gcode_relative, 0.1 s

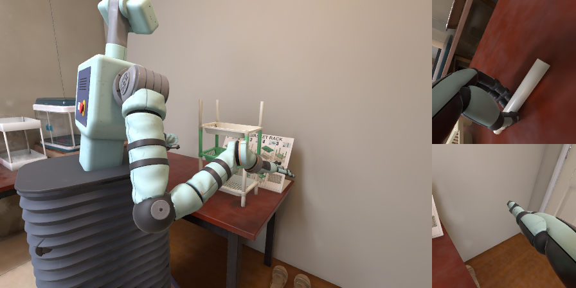R 446 -360 812, 48 38 -79, 72 -69 11, 24, tips 47 87 63, 22 118 84, 4 129 85. L 434 546 625, -24 -8 -97, 32 -95 0, 14, tips 13 -22 105, 20 -50 106, 6 -49 106. Base. Camera -151 -789 1109, 62 75 -24, 77 -63 2

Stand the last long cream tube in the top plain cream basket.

T1 G91 G1 X0.0 Y0.0 Z0.0 A0.0 B0.0 C0.0 S24.1
T2 G91 G1 X0.0 Y0.0 Z4.7 A0.0 B0.0 C0.0 S0.0
T2 M100 (thumb) 0.0 -3.8 -0.2
T2 M100 (index) 0.1 -4.1 -1.3
T2 M100 (middle) -0.8 2.8 -1.0
